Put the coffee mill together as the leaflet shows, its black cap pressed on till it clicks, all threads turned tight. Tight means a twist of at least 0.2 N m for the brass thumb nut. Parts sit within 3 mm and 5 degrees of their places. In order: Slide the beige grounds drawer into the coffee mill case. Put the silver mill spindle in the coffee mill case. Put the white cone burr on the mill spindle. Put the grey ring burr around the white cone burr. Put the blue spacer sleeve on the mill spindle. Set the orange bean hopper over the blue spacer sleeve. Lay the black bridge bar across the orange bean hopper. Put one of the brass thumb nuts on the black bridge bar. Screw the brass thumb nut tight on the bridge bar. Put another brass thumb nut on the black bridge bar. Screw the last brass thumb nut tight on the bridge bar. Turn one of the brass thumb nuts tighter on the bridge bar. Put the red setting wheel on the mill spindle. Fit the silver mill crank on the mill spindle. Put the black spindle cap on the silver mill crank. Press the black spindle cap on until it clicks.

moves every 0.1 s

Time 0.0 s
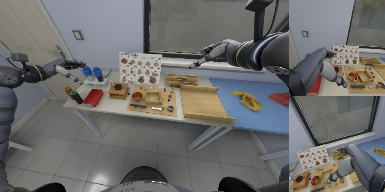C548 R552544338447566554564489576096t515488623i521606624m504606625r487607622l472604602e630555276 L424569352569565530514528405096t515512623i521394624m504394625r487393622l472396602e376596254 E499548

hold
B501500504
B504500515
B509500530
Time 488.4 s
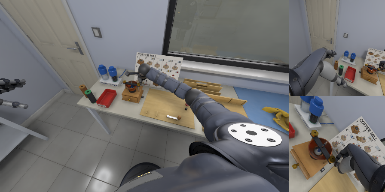C549 R493630396501600500483500598000t514544621i517552623m507545562r490543556l478542551e563594328 L383568313552566554550528418096t515512623i521394624m504394625r487393622l472396602e375595204 E476549

Rt501497504i499503503
R495500499t500499503i499501502
Ri500497501
R497500499t501507497i501493497 L501500501
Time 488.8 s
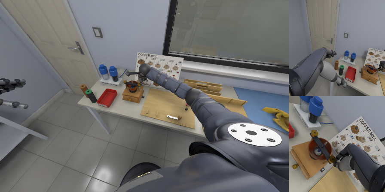C549 R494630396502600500484500599000t514541625i516554626m507543574r490540565l479539559e565594328 L383569313553565554550528418096t515512623i521394624m504394625r487393622l472396602e377595205 E476549

R500500500500500500500t503521491i504479490m500500497r500501498l500500498 B500500500
Rt505536481i507465479r500500497l501500497
Rt506537479i508464478m500500497 L499500500
Rt507535479i508465478m500500497r500500497l501501497
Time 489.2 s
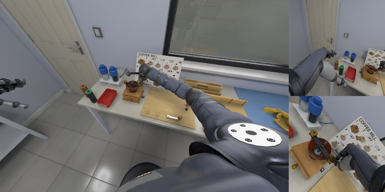C549 R495630396502600500484500599000t511546623i517552625m507544571r490540563l479539557e565594328 L383569313553565554550528418096t515512623i521394624m504394625r487393622l472396602e377595205 E476549

Rt508532480i508466478m500500497r500500497
R500500500500500500500t509530480m500500497l500500498
Ri508468479m500500497r500501497l500500498
Rt509521486i506482486m500500497l500500498
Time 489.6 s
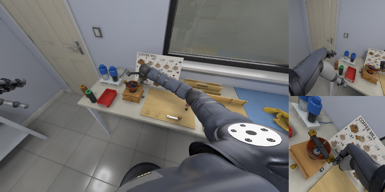C549 R495630396502600500485500599000t509556616i520534616m507545568r490540560l479540554e565594328 L383569313553565554550528418096t515512623i521394624m504394625r487393622l472396602e376595204 E476549

Rt508518490i504490492m500500497r500501497l500501498
Rt508517491m500500497l500501498
Ri505492492m500500498r500501498
Rt507516492m500500498
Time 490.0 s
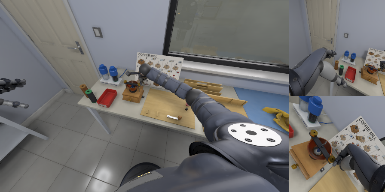C549 R495630396502600500484500599000t510558616i521533614m506547567r490541557l478541552e565594328 L383569313553565554550528418096t515512623i521394624m504394625r487393622l472396602e377595205 E476549

Rt505506498i504500498m500499499r500500501l500500501
Rt501485507i500521507m500499501r500498503l501498502
Rt498467510i499535509m500498504r500499505l501499505
Rt498465510i499539509m500496507l500499504
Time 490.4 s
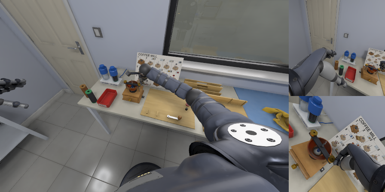C549 R495630396502600500484501599000t508549621i520540613m506547568r490540560l479539554e565594328 L383569313553565554550528418096t515512623i521394624m504394625r487393622l472396602e377595205 E476549

Rt499472506i500543510r500500503l500500503
R497502504t504485501i498540508r500500502l500500502 L498501502
Rt505493500i498512502r500500502
Rt505497499i498496501r500500502l500500502
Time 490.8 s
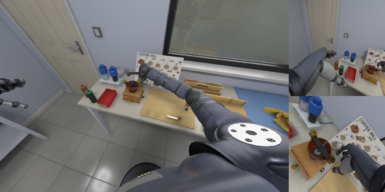C549 R495630396502600500484500599029t511520626i518584623m506543574r490540563l478539557e565594328 L383569313553565554550528418096t515512623i521394624m504394625r487393622l472396602e377595204 E476549

Rt503500499i498491501r500500502
R502499498i499492501r500500502l500500502 L502499499
Rt501501499i499496500
Ri499498500
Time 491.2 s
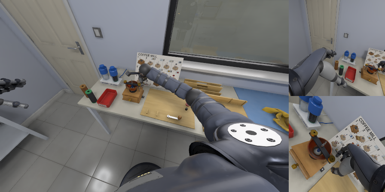C549 R495630396502600500484500599023t513520625i517574625m506543574r490540565l478539560e565594328 L383569313553565554550528418096t515512623i521394624m504394625r487393622l472396602e376595205 E476549

Rt501500499i499499500 L500500500
Rt501500500
Rt501501500i499499501
Rt501501500
